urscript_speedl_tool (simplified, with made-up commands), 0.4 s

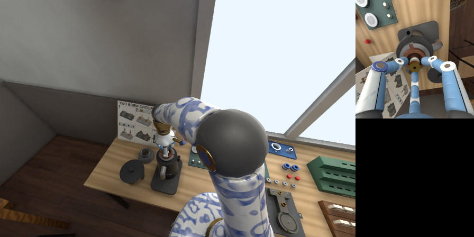R -58 583 354, 0 100 0, -83 0 -55, 34, tips 0 -25 147, 21 12 146, -22 13 147. Base. Camera 846, 0 71 70, 100 0 0

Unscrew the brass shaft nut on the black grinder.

speedl(in_tool([-0.001, 0.000, 0.001, 0.01, -0.01, 2.11]), a=5)
rq_move(195)
set_thumb([0.000, 0.000, 0.000])
set_index([0.000, 0.000, 0.000])
set_middle([0.000, 0.000, 0.000])
set_base([0.000, 0.000, 0.000])
